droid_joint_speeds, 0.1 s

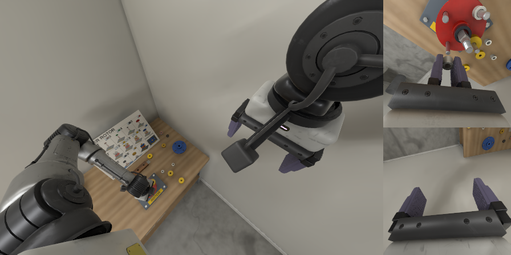R joints 133 14 -100 103 -49 83 -97, 379 27 742, 0 0 -100, 0 100 0, 94. L joints 9 67 -83 129 18 -64 19, 135 292 167, 0 0 -100, 86 50 0, 19. Torso joints 703. Base. Camera 213 47 960, 41 37 -83, 67 -74 0

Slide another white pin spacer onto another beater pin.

[0.00, 0.00, 0.00, 0.00, 0.00, 0.00, 0.00, 0.00, 0.08, -0.02, -0.11, -0.07, -0.01, 0.05, 0.03, 0.86, 0.001, 0.000, 0.000, 0.00]
